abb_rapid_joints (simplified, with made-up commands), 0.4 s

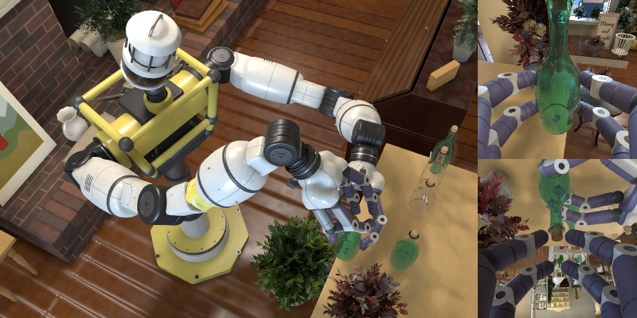R joints 112 -3 -49 41 -119 95 108, 940 31 325, 57 28 -77, -40 91 3, 26, tips 29 -26 234, 29 25 234, -29 19 233, -29 -19 233. L joints 77 26 -43 84 -92 58 -105, 922 31 154, 45 -84 -31, -88 -47 0, 65, tips 29 46 234, 29 -45 234, -29 -46 234, -29 45 234. Torso joints 560. Camera 1184 -542 1474, -45 35 -82, 71 70 -9
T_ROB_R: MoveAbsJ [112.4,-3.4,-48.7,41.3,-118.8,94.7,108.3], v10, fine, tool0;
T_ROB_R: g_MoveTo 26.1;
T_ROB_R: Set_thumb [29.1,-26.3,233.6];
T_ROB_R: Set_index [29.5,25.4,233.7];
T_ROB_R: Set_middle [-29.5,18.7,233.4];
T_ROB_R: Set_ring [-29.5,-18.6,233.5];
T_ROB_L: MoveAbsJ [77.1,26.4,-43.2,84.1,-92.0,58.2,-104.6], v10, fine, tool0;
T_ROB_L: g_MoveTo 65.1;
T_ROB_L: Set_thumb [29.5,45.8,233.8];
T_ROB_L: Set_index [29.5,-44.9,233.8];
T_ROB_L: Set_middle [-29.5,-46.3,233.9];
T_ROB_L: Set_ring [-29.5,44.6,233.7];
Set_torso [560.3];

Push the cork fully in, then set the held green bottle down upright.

T_ROB_R: MoveAbsJ [113.4,-3.9,-48.6,39.8,-118.6,94.7,107.6], v30, fine, tool0;
T_ROB_R: g_MoveTo 23.3;
T_ROB_R: Set_thumb [29.1,-24.8,234.4];
T_ROB_R: Set_index [29.5,24.9,234.5];
T_ROB_R: Set_middle [-29.5,24.8,234.7];
T_ROB_R: Set_ring [-29.5,-24.7,234.8];
T_ROB_L: MoveAbsJ [77.1,26.5,-43.2,84.3,-92.0,58.2,-104.5], v10, fine, tool0;
T_ROB_L: g_MoveTo 50.4;
T_ROB_L: Set_thumb [29.5,12.7,223.2];
T_ROB_L: Set_index [29.5,0.3,217.3];
T_ROB_L: Set_middle [-29.5,0.9,217.2];
T_ROB_L: Set_ring [-29.5,-0.7,217.1];
